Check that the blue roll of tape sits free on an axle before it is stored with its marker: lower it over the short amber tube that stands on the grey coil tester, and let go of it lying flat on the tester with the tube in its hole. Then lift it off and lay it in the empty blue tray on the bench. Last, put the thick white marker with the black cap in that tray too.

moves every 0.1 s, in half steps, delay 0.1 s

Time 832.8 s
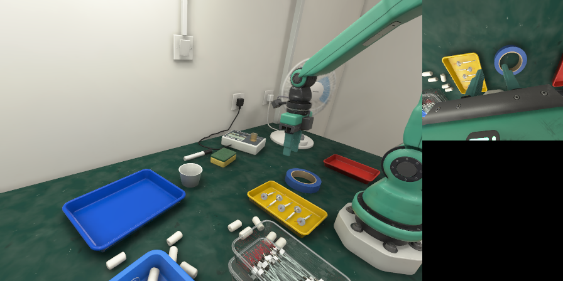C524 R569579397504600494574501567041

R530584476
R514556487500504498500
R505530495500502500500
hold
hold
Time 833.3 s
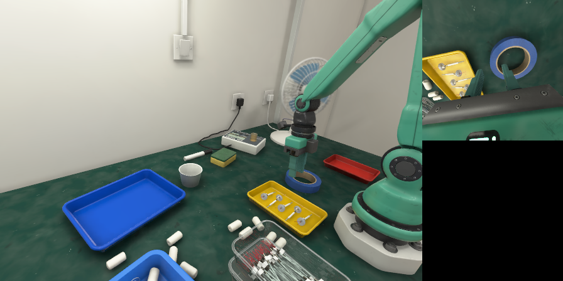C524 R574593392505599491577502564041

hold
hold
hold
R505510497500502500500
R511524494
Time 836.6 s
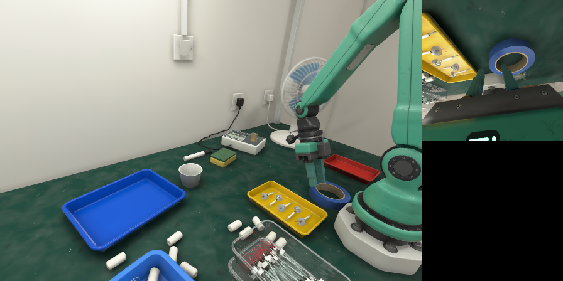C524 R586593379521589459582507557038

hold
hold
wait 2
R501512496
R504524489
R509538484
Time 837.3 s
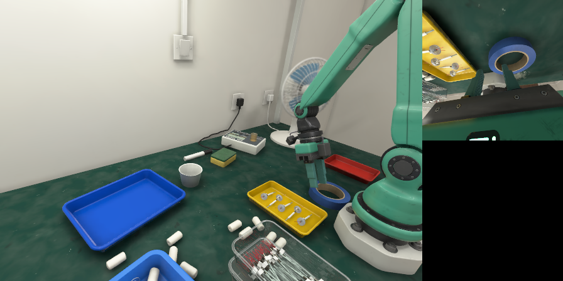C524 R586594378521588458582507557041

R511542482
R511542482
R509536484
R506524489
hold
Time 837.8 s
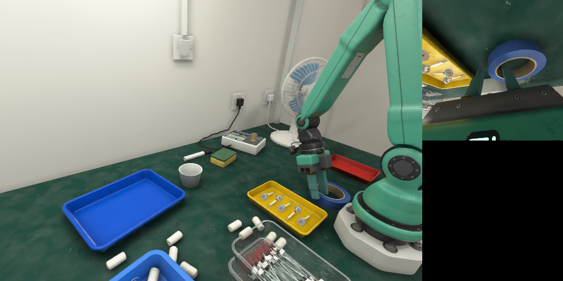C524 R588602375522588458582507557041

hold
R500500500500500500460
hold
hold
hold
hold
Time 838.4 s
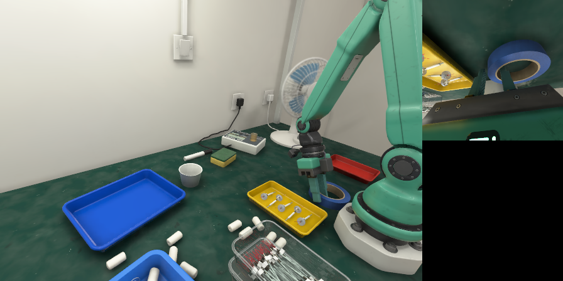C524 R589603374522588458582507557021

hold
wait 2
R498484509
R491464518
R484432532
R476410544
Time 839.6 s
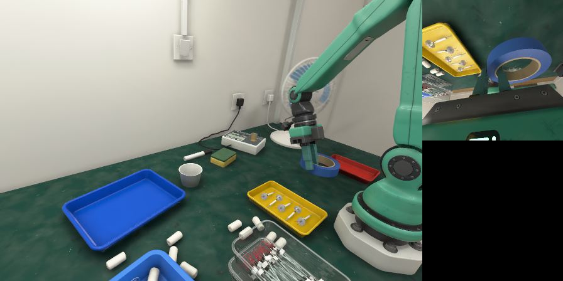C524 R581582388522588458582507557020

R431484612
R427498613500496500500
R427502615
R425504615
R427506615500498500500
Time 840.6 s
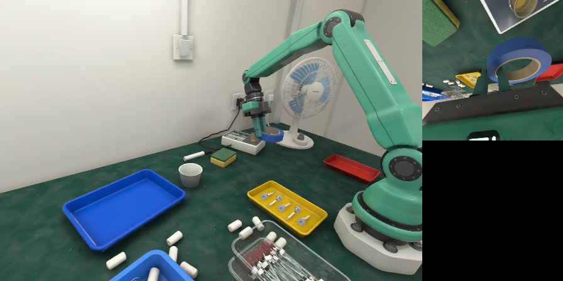C524 R552578435524588459579507560020

R458502566
R475502538500500500500
hold
hold
hold
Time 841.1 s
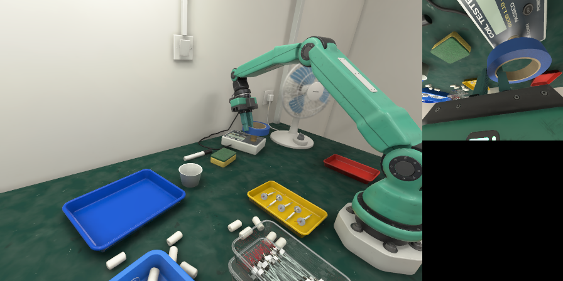C524 R543579448524588459579507561020

hold
R500518500
R498536502
R498554502
R496558503
R498554500
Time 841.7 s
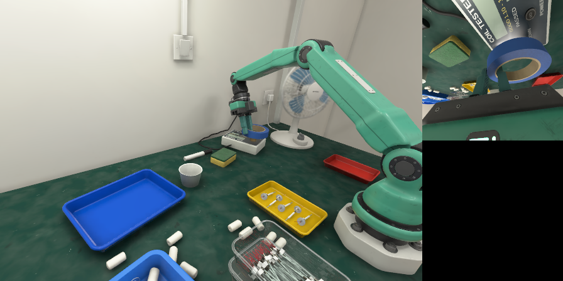C524 R543584449524588459579507561020

R498542500
R500526498
hold
hold
hold
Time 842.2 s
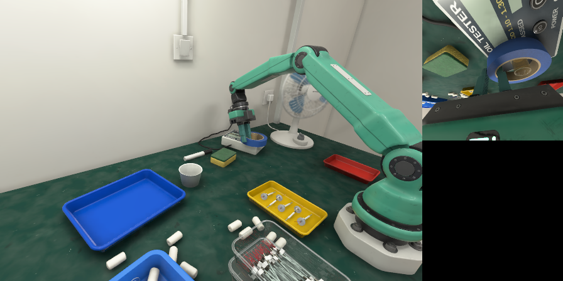C524 R543592449524588459579507561020

R500502500500500500513
hold
hold
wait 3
R500500500
hold
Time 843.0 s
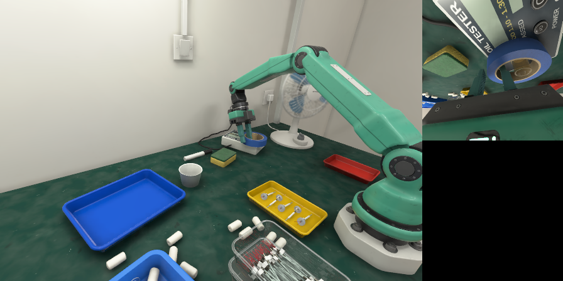C524 R543592449524588459579507561033

R497490505
R492472512
R487456519505500503500
R486444523514500509500
R489450517526500515500
R495466507533500520500
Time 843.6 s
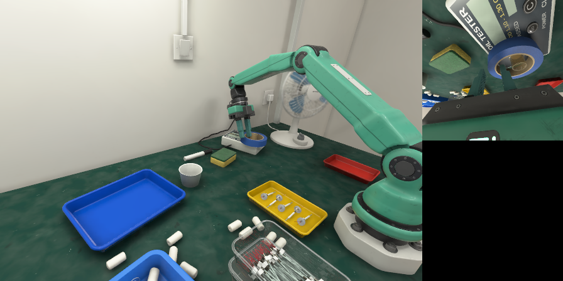C524 R541586451522590462579506561033

R503484495537500521500
R506496491539500523500
R508498488542500524500
R508500488542500524500
R508500488542500524500
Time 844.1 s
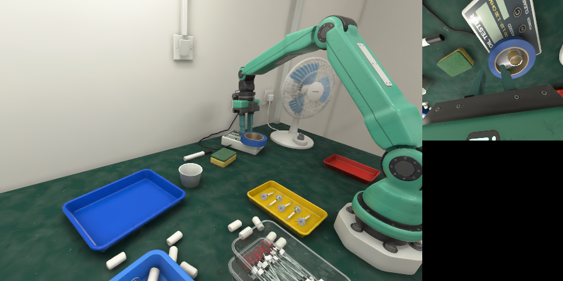C524 R541582451508599487578502562033

R508500488542500524500
R508500488540500525500
R507498486539500523500
R506498489535500520500
R504496491528500517500
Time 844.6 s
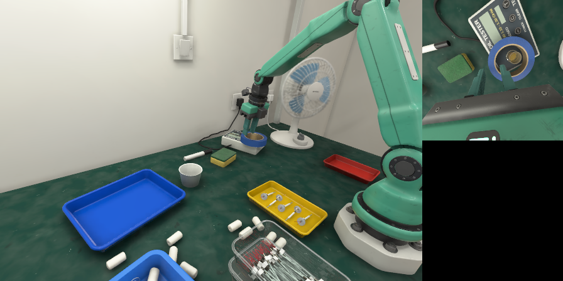C524 R543582448491598516578497562033

R503498493518500511500
hold
hold
hold
R500500500500500500500
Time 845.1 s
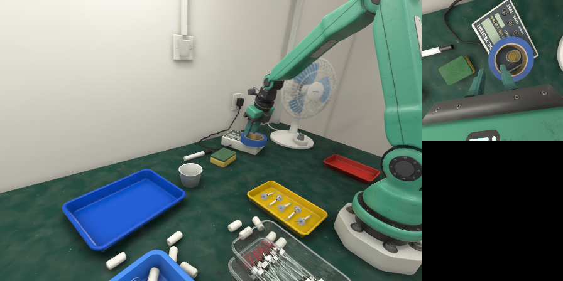C524 R544582447483594529579495562033

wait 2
R499512504
R495524507
R492540512
R491546514
R493546514
R494540511
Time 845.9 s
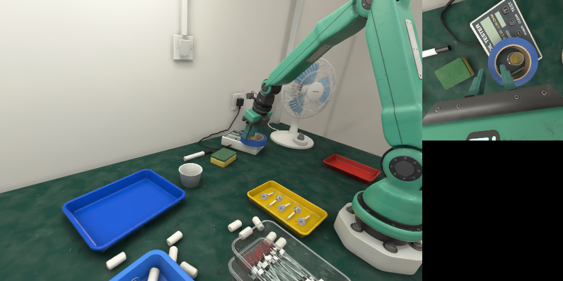C524 R543587448483594529579495562033

R497526507
hold
hold
R500500500500500500467
hold
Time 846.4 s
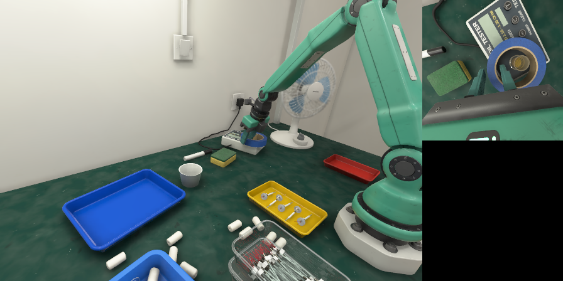C524 R542592450483594529579495562033

hold
hold
hold
hold
R500482500
R500462500
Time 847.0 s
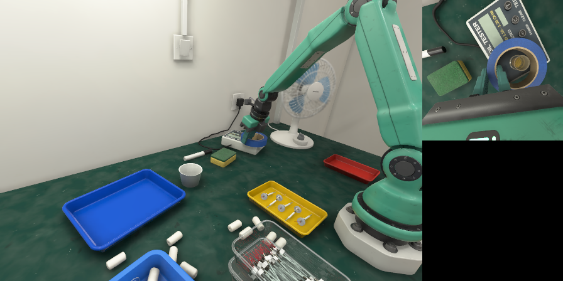C524 R542592450483594529579495562019

R498436502
R500424502
R500424502
R502436500
R502458500
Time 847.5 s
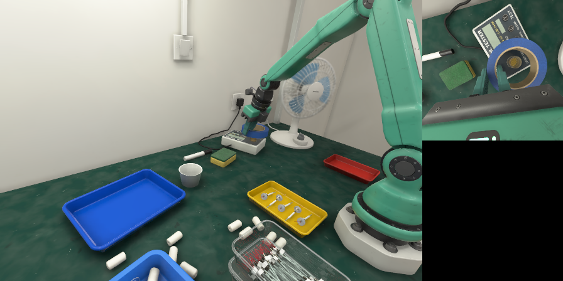C524 R542581450483594529579495562019

hold
hold
hold
hold
R485500485502494500500
R469500466502488500500
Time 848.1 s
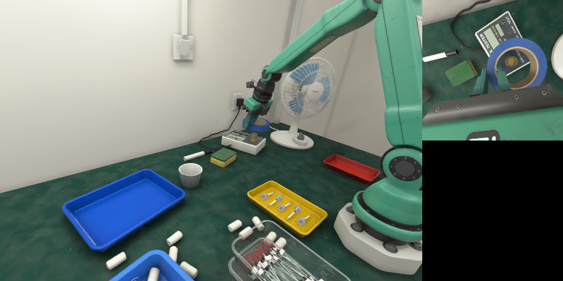C524 R542575450483594529579495562019

R443500438502480500500
R422500418500474500500
R406502401500470500500
R401502394500468500500
R398502390500466500500
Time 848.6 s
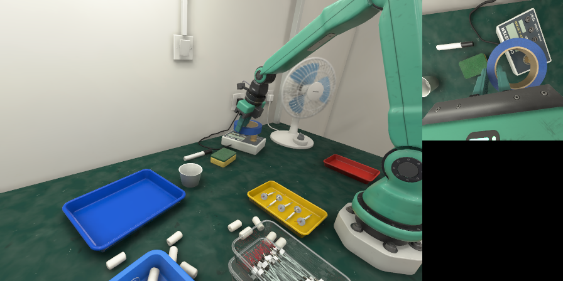C524 R530576438479594527569495572019

R398502388500466500500
R396502388500464500500
R395502387500464502500
R396502388500466502500
R398502388500466502500
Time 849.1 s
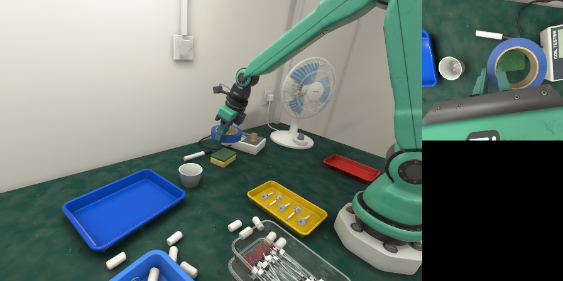C524 R509576415473594521549495587019

R398500388500466500500
R397502386500466500500
R397502386500468500500
R398502388500470502500
R400502388500470502500
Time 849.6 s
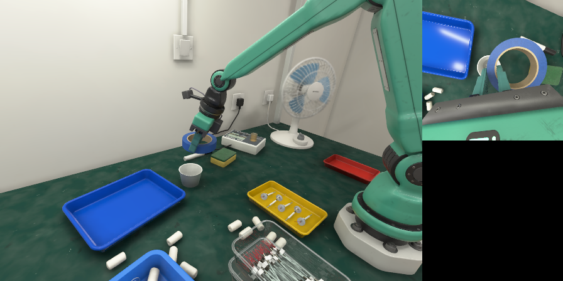C524 R488577392468594514527495596019

R400500388500472502500
R400500388500472500500
R400502390500474500500
R400502390500474500500
R400504390500476502500
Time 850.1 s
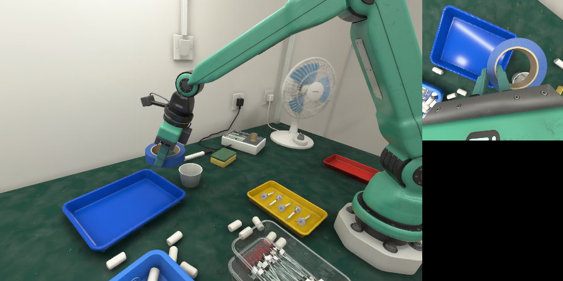C524 R467577369466594507506495600019

R402510391500478502500
R407524394500480502500
R421554410500484502500
R437580429500488502500
R461586457500492502500
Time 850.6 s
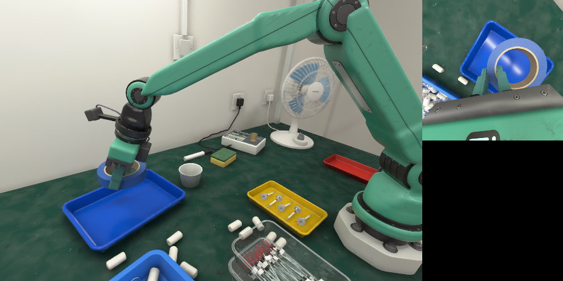C524 R447581347465594501490495599019

R479574478
R493546493
hold
hold
hold
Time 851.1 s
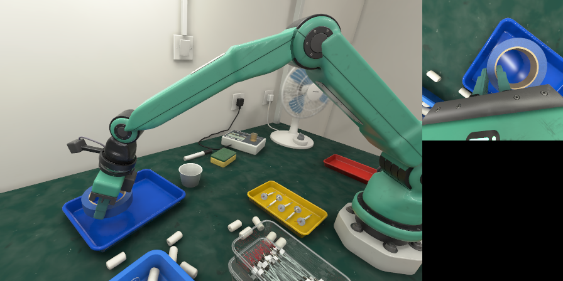C524 R442594341464593500487495599019

R500500502
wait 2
R500512500
R498526500
R498536500
R498538500
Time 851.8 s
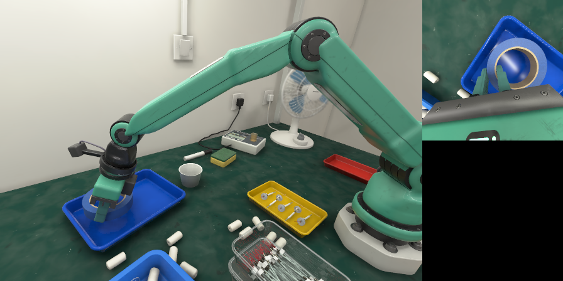C524 R442597341464593500487495599019

R498534500
R500528500
R500518500
hold
hold
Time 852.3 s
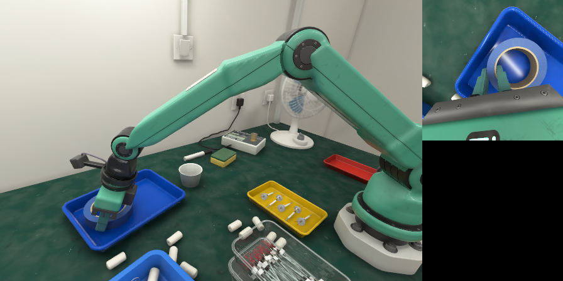C524 R441603341464593500487495599019

hold
R500502502500500500513
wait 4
R500500500
hold
hold
R508480500
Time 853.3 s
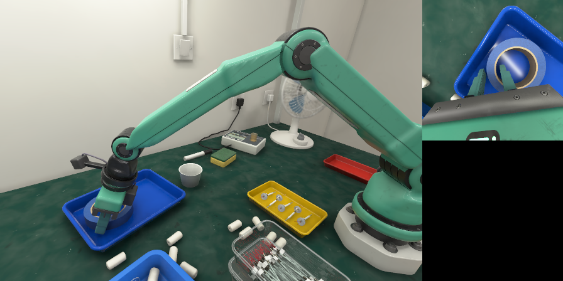C524 R441603342464593500487495599032

R516458501500498500500
R529424504504490499500
R543404512508482498500
R556398536511476496500
R566412564513474495500
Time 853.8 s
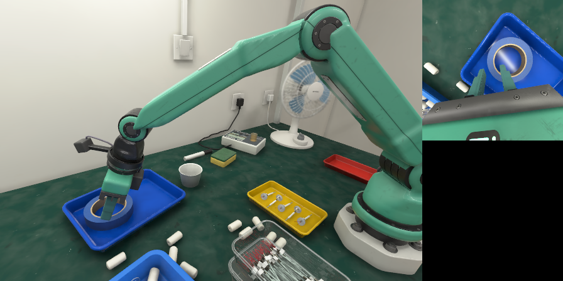C524 R447591343464593500481492598032

R570440594515478495500
R570466612515482495500
R568486623513486493500
R565496628513488493500
R563500630513490493500
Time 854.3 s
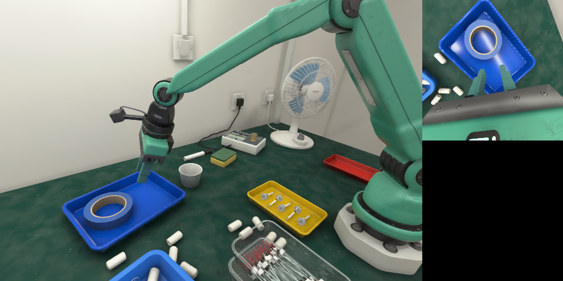C524 R461581363467594505466483593032

R563502632511490494500
R566500634511492494500
R566500634511492494500
R566500634511492492500
R565500632511492492500
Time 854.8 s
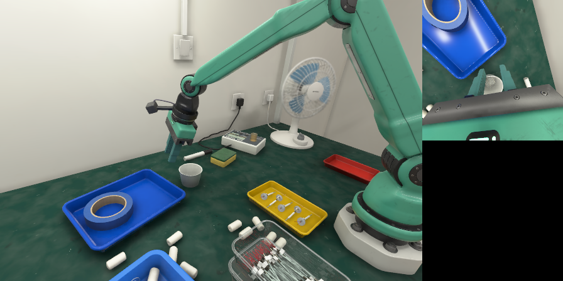C524 R474581390471595511459477589032

R565500632509492492500
R565500632509492492500
R565504632508490490500
R563512630508488490500
R551534622508484490500
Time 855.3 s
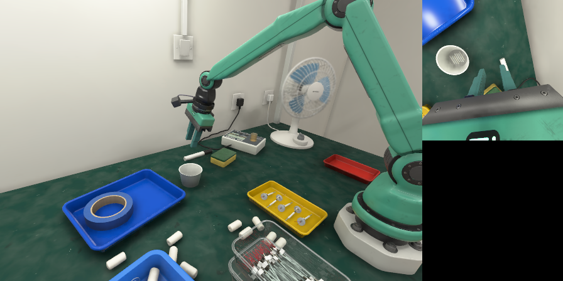C524 R488581417476596515452475584032

R538556607508482490500
R519566576507482493500
R506562548505484495500
R500542522
hold
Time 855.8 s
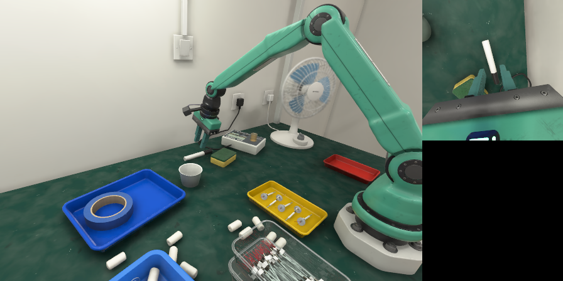C524 R493592435480596517441474576032

R500506502
hold
hold
R502512498
R502524498
R500540500
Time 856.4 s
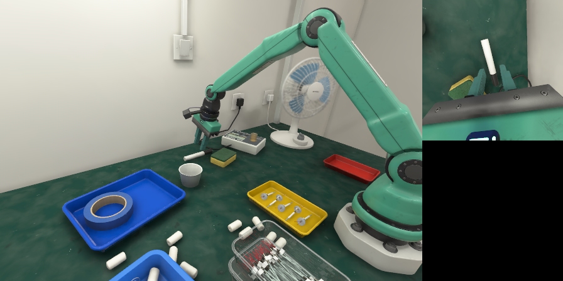C524 R494594435480596517440474576032

R496550503
R493548506
R493540506
R495524505
hold
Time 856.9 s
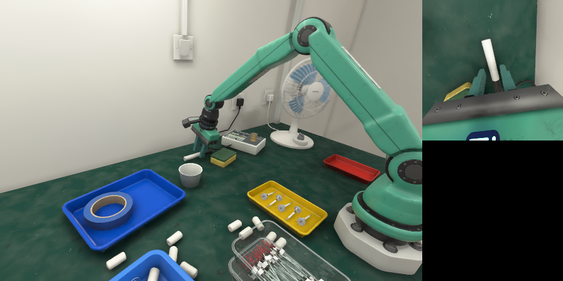C524 R493603436480596517440474576032

hold
R500500500500500500480
hold
hold
hold
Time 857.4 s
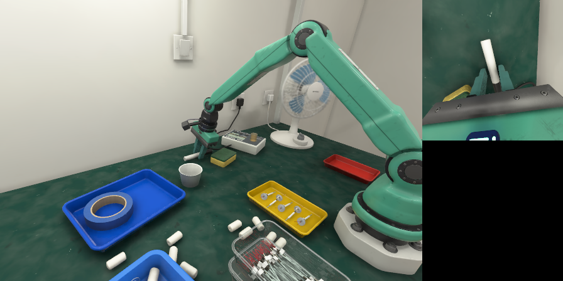C524 R493604436480596517440474576017

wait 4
R500482500
R498460500
R498424498
R496400491500498500500
R487390468500494500500
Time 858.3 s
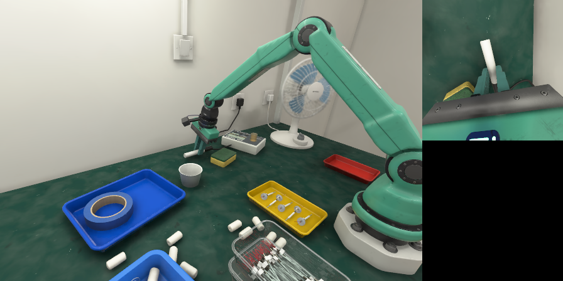C524 R493599436480596517440474576016

R478398441500488500500
R466426413500482500500
R458454392500478500500
R453480377500474498500
R449492371500474498500
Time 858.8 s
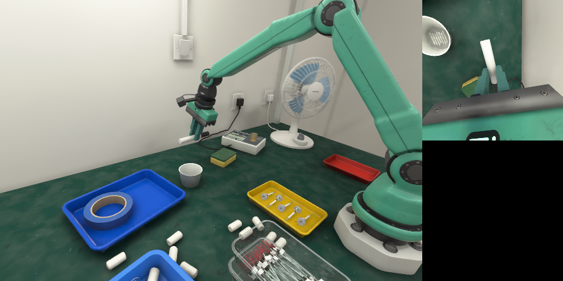C524 R488580424478596515434474570016

R449500370500472500500
R449500370500472500500
R451500369500472500500
R451500369500472500500
R451500369500472500500
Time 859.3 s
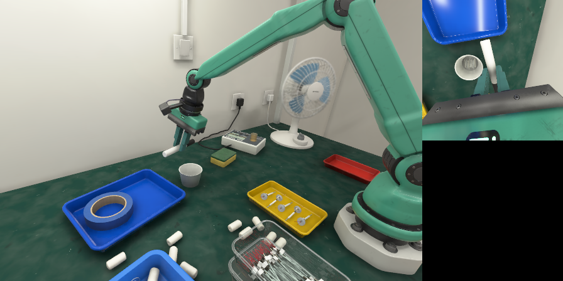C524 R477579397476596511421474555016

R449502371500472500500
R449508371500474500500
R452520375500474500500
R460546392500478500500
R469570417500482500500
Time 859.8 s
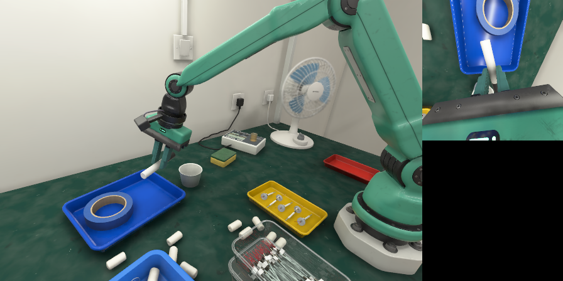C524 R467580371474597506411474539016

R481578447
R490566471
R498540488
R499520496
hold
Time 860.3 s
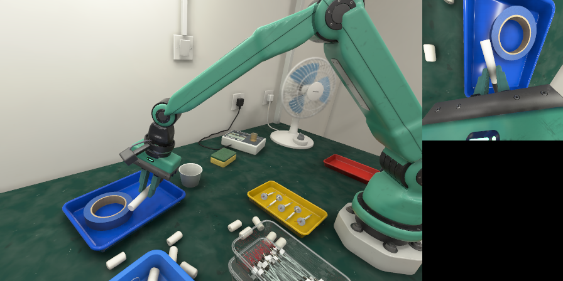C524 R463593359474597503409474532016

hold
hold
R500518502
R500538502
R500552500
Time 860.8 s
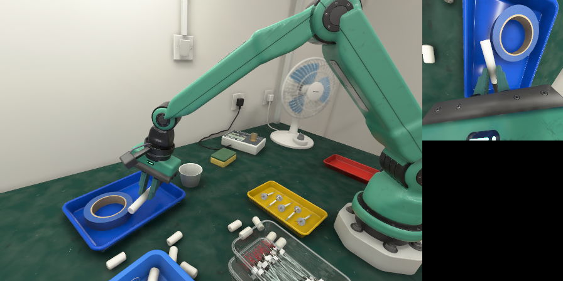C524 R463596359474597503409474532016

R500550500
R500534500
hold
hold
hold
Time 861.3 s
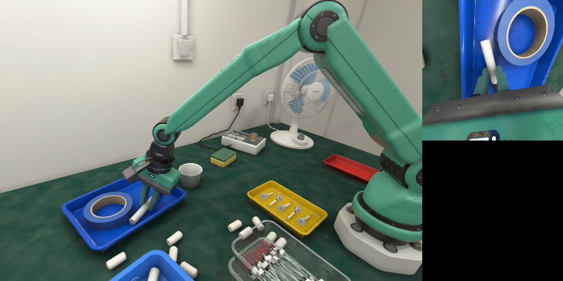C524 R463603359474596503409474532016

hold
R500500500500500500516
hold
hold
hold
R502492500
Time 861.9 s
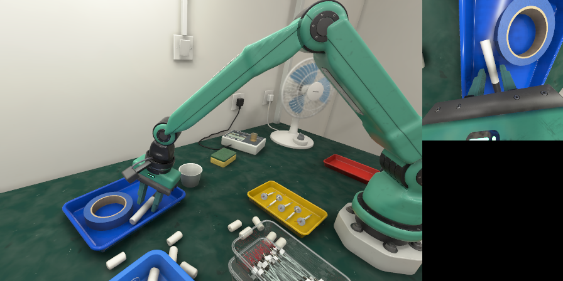C524 R463603359474596503409474532032

R506476499
R514450497500500502500
R520424498501500504500
R524402497502500508500
R526392497502500510500
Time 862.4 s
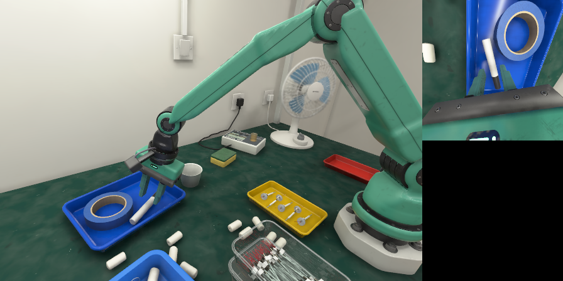C524 R465595359472596504409473532032

R524402497502500512500
R520422498502500510500
R514448497
R506472499501500504500
hold
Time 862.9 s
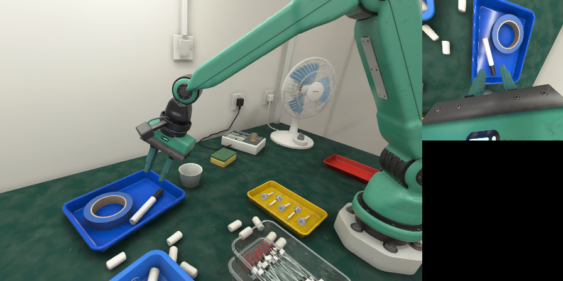C524 R469577358466594504411466531032

hold
hold
hold
hold
hold
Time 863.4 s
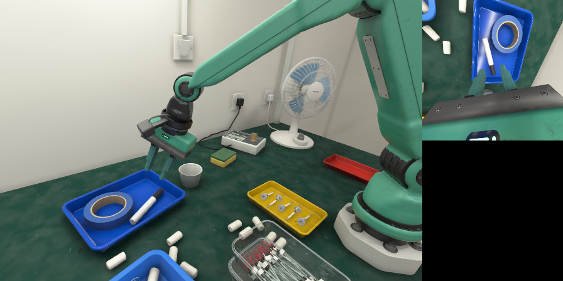C524 R469577358465594504411466531032

hold
hold
hold
